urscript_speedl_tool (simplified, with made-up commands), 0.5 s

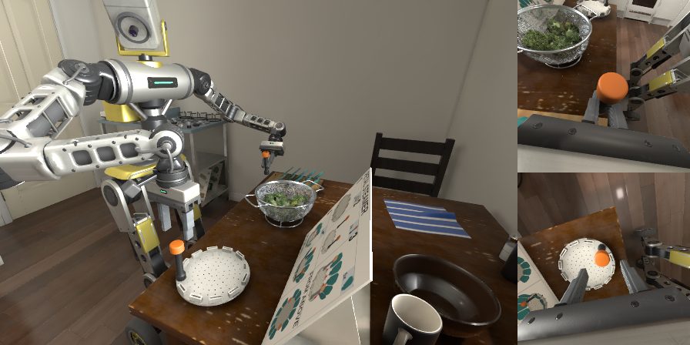R -185 326 467, -3 100 0, -89 -3 46, 58. L 36 368 1024, -33 65 -69, -88 5 47, 15. Base. Camera 484, 0 37 93, 100 -1 0

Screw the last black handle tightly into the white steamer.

right: speedl(in_tool([-0.060, -0.007, 0.005, -0.09, 0.10, -1.30]), a=5)
right: rq_move(120)
left: speedl(in_tool([0.239, -0.055, 0.151, 0.27, -0.09, 0.06]), a=5)
left: rq_move(255)
set_base([0.000, 0.000, 0.000])
